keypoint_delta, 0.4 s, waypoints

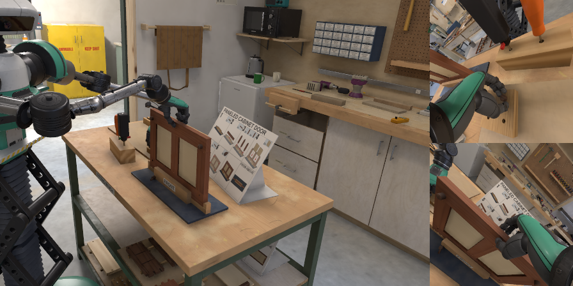R -122 420 1226, 9 99 8, 66 -12 74, 12, tips 21 45 119, 23 73 125, 3 70 124, -10 40 66, -21 39 60. L -262 647 1580, 0 100 1, 39 -1 92, 18, tips 15 -30 124, 24 -64 125, 6 -63 125, -10 -40 64, -21 -39 59. Base. Camera 700, 2 37 93, 100 -6 0

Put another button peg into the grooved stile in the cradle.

R501500501506499508490503491t501527483i498477494m502481492r500500500l500500500 L500500500496501490505500511t500494500i500507500m500507500r500500502l500500502 B500500500
